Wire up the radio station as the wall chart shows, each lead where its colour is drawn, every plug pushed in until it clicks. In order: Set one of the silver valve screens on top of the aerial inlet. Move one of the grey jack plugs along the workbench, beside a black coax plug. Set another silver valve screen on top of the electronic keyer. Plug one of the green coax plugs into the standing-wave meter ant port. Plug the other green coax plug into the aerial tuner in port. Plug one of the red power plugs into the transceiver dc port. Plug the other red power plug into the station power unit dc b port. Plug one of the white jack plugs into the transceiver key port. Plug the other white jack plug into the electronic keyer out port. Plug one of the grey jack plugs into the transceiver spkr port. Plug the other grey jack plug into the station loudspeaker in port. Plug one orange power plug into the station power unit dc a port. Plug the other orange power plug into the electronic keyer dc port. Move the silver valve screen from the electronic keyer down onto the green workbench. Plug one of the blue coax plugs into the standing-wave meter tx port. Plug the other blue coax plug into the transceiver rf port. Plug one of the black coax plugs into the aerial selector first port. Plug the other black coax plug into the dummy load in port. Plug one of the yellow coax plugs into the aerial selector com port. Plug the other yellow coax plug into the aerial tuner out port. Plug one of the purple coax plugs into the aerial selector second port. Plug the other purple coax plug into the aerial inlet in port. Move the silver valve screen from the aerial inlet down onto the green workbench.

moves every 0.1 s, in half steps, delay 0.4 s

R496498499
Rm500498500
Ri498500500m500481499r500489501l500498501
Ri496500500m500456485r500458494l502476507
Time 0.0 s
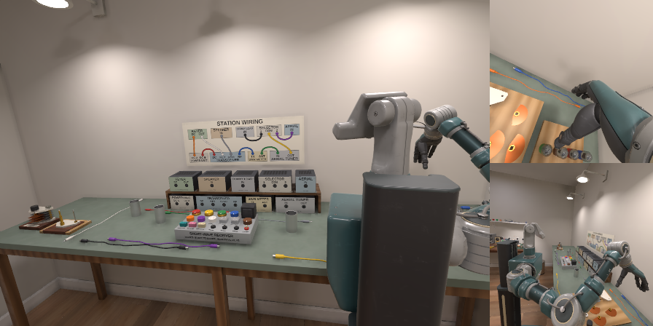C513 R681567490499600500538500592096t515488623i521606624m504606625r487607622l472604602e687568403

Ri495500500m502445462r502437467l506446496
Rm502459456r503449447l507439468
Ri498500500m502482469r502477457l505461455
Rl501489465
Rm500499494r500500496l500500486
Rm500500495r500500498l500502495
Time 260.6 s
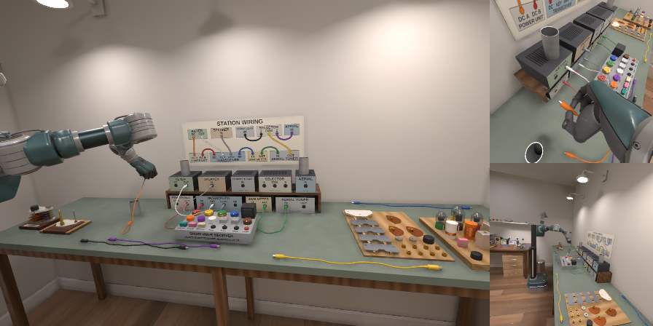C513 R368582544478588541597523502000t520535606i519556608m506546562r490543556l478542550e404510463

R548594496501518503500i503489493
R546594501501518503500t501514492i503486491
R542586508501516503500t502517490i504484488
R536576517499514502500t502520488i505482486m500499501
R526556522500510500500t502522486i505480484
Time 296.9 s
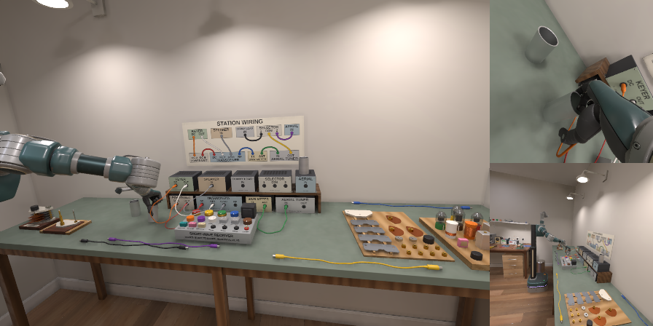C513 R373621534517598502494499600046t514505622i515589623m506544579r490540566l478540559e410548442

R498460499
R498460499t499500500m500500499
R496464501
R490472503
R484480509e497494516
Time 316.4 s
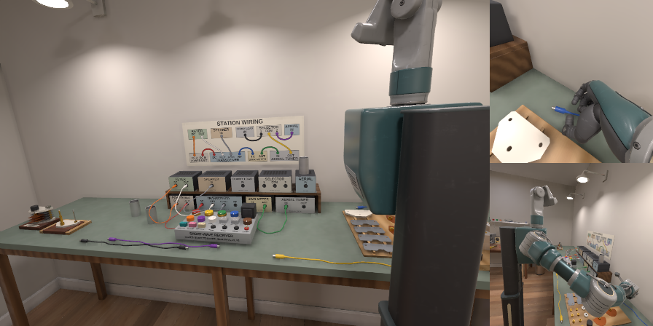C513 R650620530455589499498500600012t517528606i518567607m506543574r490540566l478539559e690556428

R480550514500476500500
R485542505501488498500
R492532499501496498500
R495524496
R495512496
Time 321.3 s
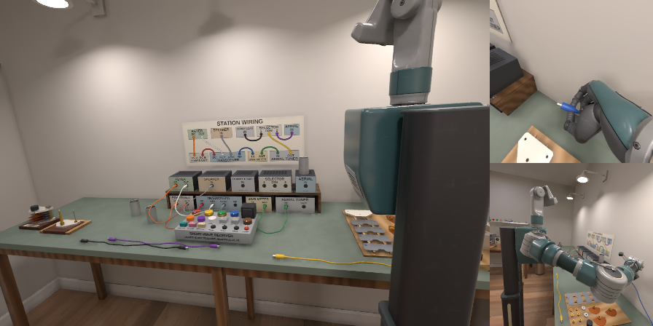C513 R646582534456590499501502600001t518535605i518558607m506545562r490543555l478542551e694541432

R504386495499518504500t502511495i503487492
R505386493500518506500t502509496i503488493m500500499
R503388492501518509500m500500501l501500500
R505388491501518509500e497450501
R507388492501518509500e496448501
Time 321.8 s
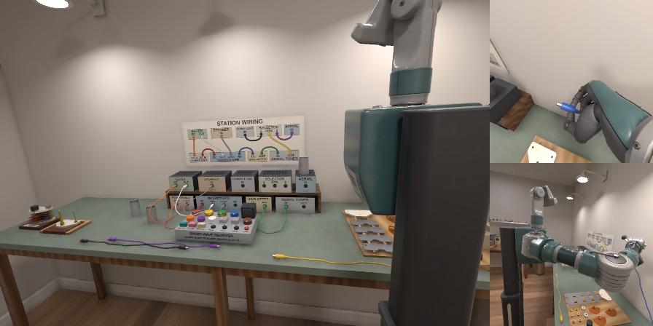C513 R648554534454588506517503598002t518535605i518558608m506546561r490544555l477542550e697528431

R510388491501518509500t504511495m500499501r500499501l501500501e493450502
R513390488501518509500e494456498
R520390486504518508500i494489492e495454496
R529396483502520505500
R541402480501520504500
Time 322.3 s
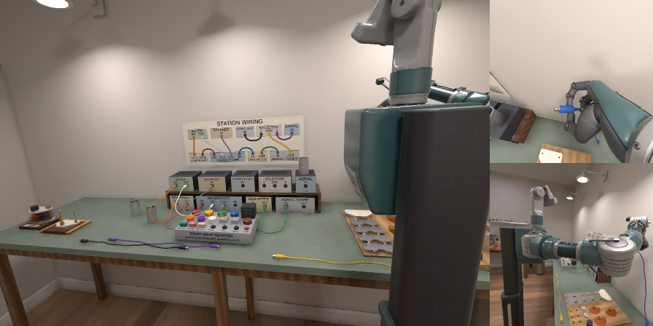C513 R650525533449585514533504594001t516534606i527556607m506546562r490544555l478542550e697516431

R557410476501518504500t504511494i502489493
R573424473501518503500
R587442469501518503500
R594456469501518503500
R598470469499518502500e516488465
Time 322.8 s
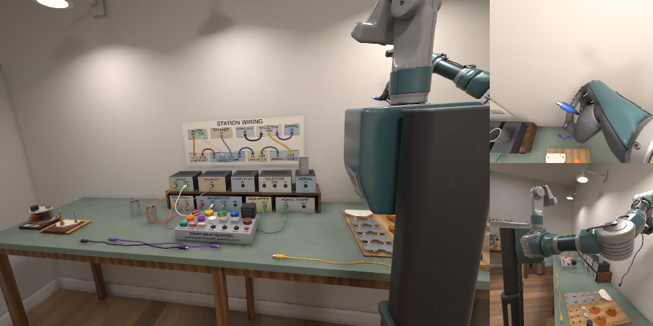C513 R658499530447582524548506588002t519534607i518558607m506545563r490543556l478542551e695504430

R601480468499518502500
R602488468499518502500
R602494468502518501500
R602500470502518501500
R600504470501518503500
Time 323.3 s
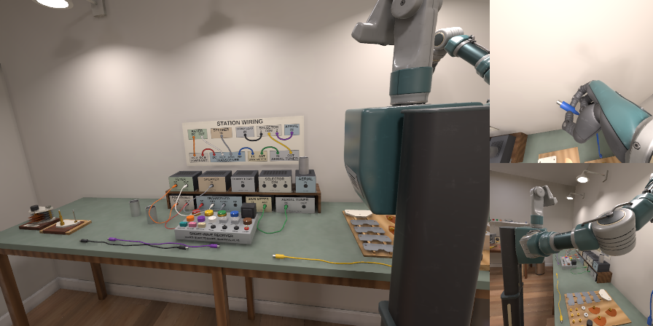C513 R682487523450580532561507579002t520534606i519558607m506545563r490543556l478542551e698498423

R592506473499518502500
R579506475500514500500e509498486
R560504481500512500500t501513494i502488493e506494489
R544502484500508500500t500511494
R522500491500506500500
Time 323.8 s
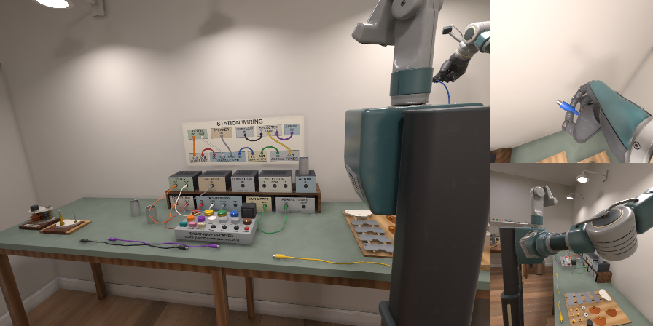C513 R710486516453579541573508568002t520534606i519558607m506545563r490543556l478542551e703499416

Ri498488492
R496498499t503511495
hold
Ri502489494
hold
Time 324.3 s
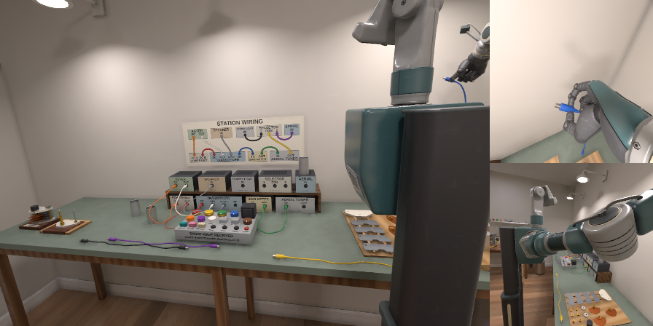C513 R723487513456578544578508562002t518534606i524557608m506545563r490543556l478542551e704499413

hold
B494503500
B482509500
B468517500
B458523500
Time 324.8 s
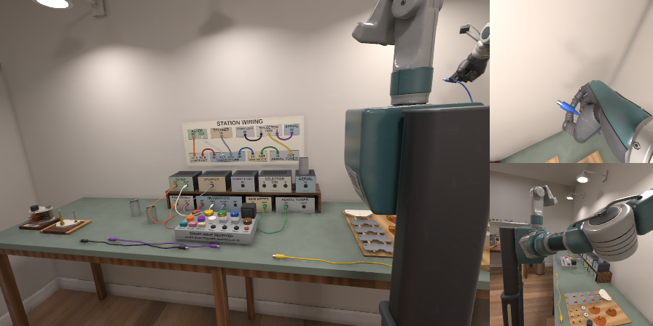C513 R723487513457579544578508562002t520534606i518558607m506545563r490543556l478542551e704499413

B456524500
B463520500
R502506507500500500500 B477512500
B493505500
B502505500
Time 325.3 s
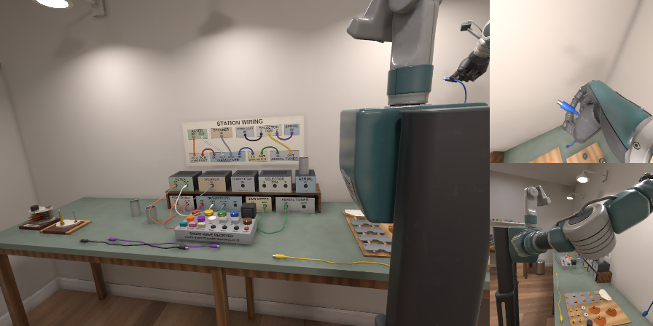C513 R713487501457579544578508562002t520534606i518558607m506545563r490543556l478542551e697499403

B504512500
B502522500
Rt500511494 B500531500
B499538500
B500545500
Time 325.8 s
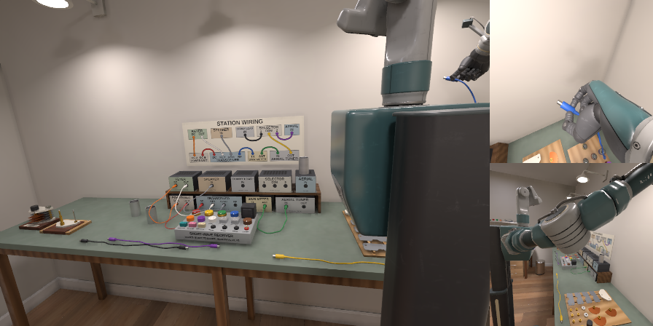C513 R708488495456578544578508562002t520534606i518558607m506545563r490543556l478542551e688499395

B501551500
B501556500
B501561500
B501566500
B501570500
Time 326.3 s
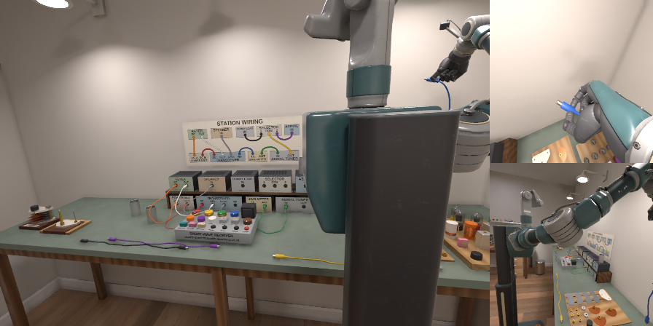C513 R689487498457578544578508562002t519534606i518558607m506545563r490543556l478542551e673499398

B501572500
B502574500
B502576500
B502577500
B501576500
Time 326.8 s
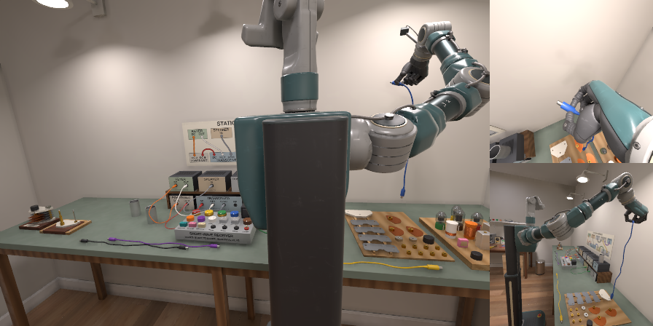C513 R656487505457579544578508562002t519534606i518558607m506545563r490543556l478542551e642499405

B501574500
B501572500
B502570500
B502566500
B501561500
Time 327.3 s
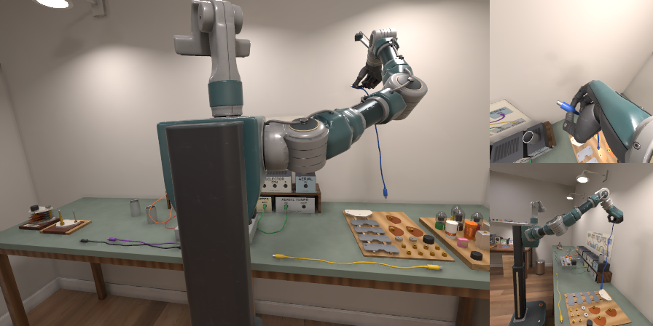C513 R618487514457579544578508562002t519534606i518558607m506545563r490543556l478542551e604499413

B501556501
B501550500
B501544500
B501537500
B501530500
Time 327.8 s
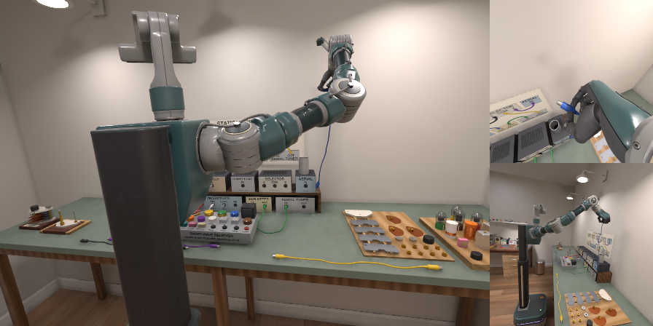C513 R585487521457579544578508562002t519534606i518558607m506545563r490543556l478542551e570499420

B500522500
B500514500
hold
hold
hold
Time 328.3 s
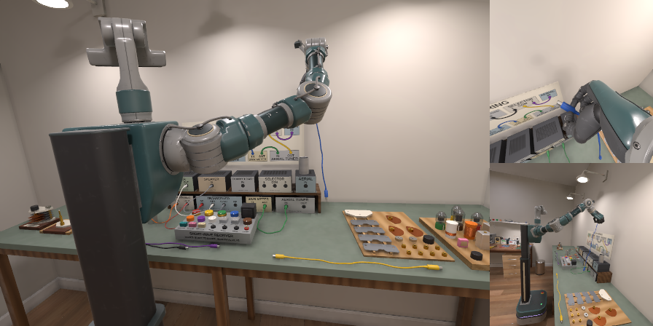C513 R565487525457579544578508562002t519534606i518558607m506545563r490543556l478542551e548499425

B500501500
hold
hold
hold
hold
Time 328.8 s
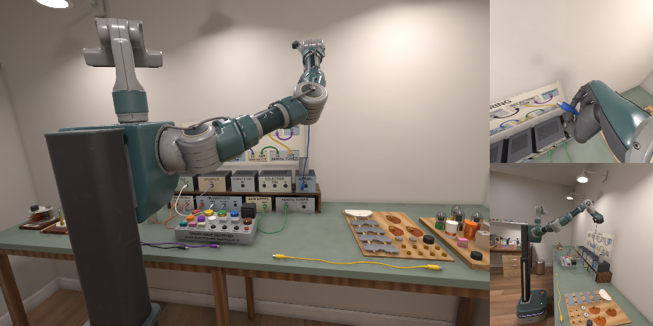C513 R564488526456578544578508562002t519534606i518558607m506545563r490543556l478542551e545499426

Rt499511495i502488493
hold
R499512491500502500500
R503532484500506500500
R512558477500512500500
